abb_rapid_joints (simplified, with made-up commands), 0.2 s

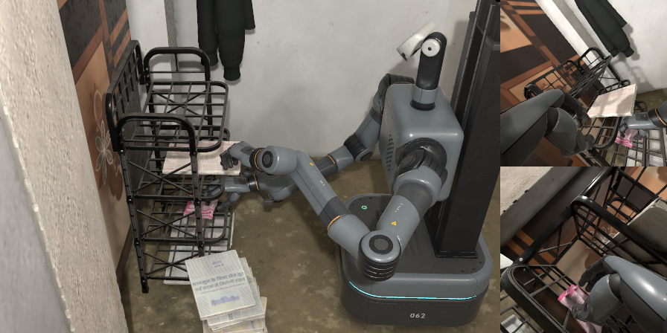R joints 11 18 -31 78 -67 -18 91, 663 -90 280, 66 11 -74, 73 15 67, 32, tips 17 22 124, 26 71 125, 6 71 125, -15 71 121. L joints 42 71 -36 130 61 -41 26, 565 77 559, 31 -30 -90, -63 65 -43, 24, tips 17 -27 123, 25 -67 125, 6 -67 125, -14 -67 121. Torso joints 111. Camera 468 1401 1544, 4 -80 -59, -100 -4 -1
T_ROB_R: MoveAbsJ [11.5,18.1,-31.1,78.2,-66.7,-17.7,91.1], v10, fine, tool0;
T_ROB_R: g_MoveTo 32.5;
T_ROB_R: Set_thumb [16.9,22.3,123.7];
T_ROB_R: Set_index [25.7,71.4,124.7];
T_ROB_R: Set_middle [5.6,71.3,124.8];
T_ROB_R: Set_ring [-14.7,71.2,120.9];
T_ROB_L: MoveAbsJ [42.0,71.4,-36.3,130.3,61.0,-40.8,26.1], v10, fine, tool0;
T_ROB_L: g_MoveTo 23.6;
T_ROB_L: Set_thumb [17.0,-27.0,123.4];
T_ROB_L: Set_index [25.4,-67.4,125.2];
T_ROB_L: Set_middle [5.6,-66.9,124.6];
T_ROB_L: Set_ring [-14.4,-67.1,121.4];
Set_torso [111.2];

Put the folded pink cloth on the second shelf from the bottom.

T_ROB_R: MoveAbsJ [11.2,18.4,-31.4,78.8,-66.0,-18.0,90.5], v20, fine, tool0;
T_ROB_R: g_MoveTo 35.7;
T_ROB_R: Set_thumb [16.9,19.3,123.7];
T_ROB_R: Set_index [25.8,73.4,124.7];
T_ROB_R: Set_middle [5.6,73.3,124.8];
T_ROB_R: Set_ring [-14.8,74.2,120.9];
T_ROB_L: g_MoveTo 27.0;
T_ROB_L: Set_thumb [17.0,-24.0,123.4];
T_ROB_L: Set_index [25.4,-69.4,124.2];
T_ROB_L: Set_middle [5.6,-68.9,124.6];
T_ROB_L: Set_ring [-14.4,-69.1,121.4];
